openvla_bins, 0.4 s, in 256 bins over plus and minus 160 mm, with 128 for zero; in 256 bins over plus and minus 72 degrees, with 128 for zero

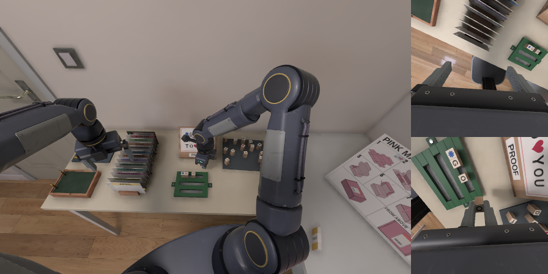R -2 123 779, 0 64 76, 32 -72 61, 16. L -314 86 583, 0 65 76, 94 -25 22, 110. Base. Camera 776, 0 -65 -76

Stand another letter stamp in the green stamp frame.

106 155 144 128 112 109 0 128 128 128 128 128 128 255 128 128 128
